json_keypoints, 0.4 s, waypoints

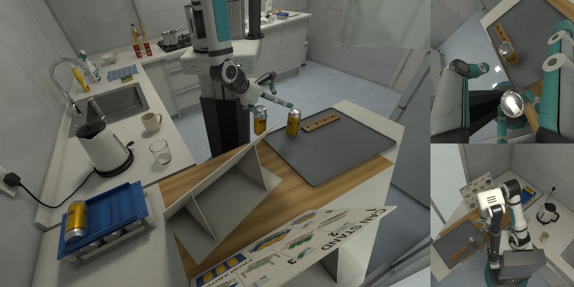R 244 267 207, -46 51 -72, 50 -53 -69, 87, tips 0 -50 146, 111 -36 131, 32 42 147, -32 42 147, -113 -37 129. Camera 942 301 637, -69 -28 -67, -26 96 -13
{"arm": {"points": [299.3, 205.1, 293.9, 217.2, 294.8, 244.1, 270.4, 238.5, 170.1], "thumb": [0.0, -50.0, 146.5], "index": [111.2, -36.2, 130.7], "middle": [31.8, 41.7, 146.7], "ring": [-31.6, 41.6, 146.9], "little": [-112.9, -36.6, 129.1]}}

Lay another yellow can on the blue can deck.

{"arm": {"points": [300.1, 199.8, 295.3, 222.4, 286.2, 240.4, 267.8, 237.0, 176.6], "thumb": [0.0, -50.3, 146.5], "index": [113.0, -36.9, 128.9], "middle": [19.3, 36.7, 144.8], "ring": [-19.1, 36.6, 144.9], "little": [-113.3, -36.7, 128.9]}}
